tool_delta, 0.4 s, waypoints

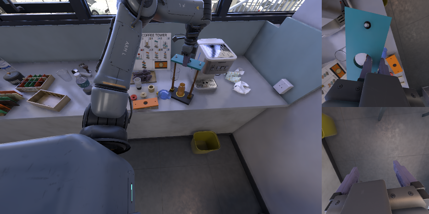R 406 770 -265, 0 100 0, 16 0 -99, 94. L 160 400 623, 0 100 0, -52 0 -86, 21. Base. Head 81 55. Camera 1717, 0 82 57, 100 0 0

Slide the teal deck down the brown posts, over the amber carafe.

R500500500 L499500600500500499495 B500500500 E500500
